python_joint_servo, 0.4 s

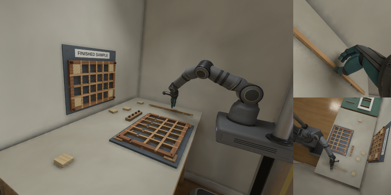R joints -5 62 -39 80 -4 36 81, 517 -278 848, 0 0 -100, -2 -100 0, 25, tips 13 21 105, 20 58 105, 6 58 105. Torso joints 581. Base. Camera 247 910 1236, 39 -88 -27, -90 -43 9
arm.servo_j([-0.088, 1.090, -0.684, 1.391, -0.062, 0.626, 1.415])
arm.gripper.move(0.025)
arm.move_thumb(0.013, 0.021, 0.105)
arm.move_index(0.020, 0.058, 0.105)
arm.move_middle(0.006, 0.058, 0.105)
torso.move(0.581)
base.move(0.000, 0.000, 0.000)

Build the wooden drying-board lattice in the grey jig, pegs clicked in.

arm.servo_j([-0.089, 1.116, -0.680, 1.384, -0.058, 0.611, 1.429])
arm.gripper.move(0.023)
arm.move_thumb(0.013, 0.022, 0.105)
arm.move_index(0.020, 0.057, 0.105)
arm.move_middle(0.006, 0.057, 0.105)
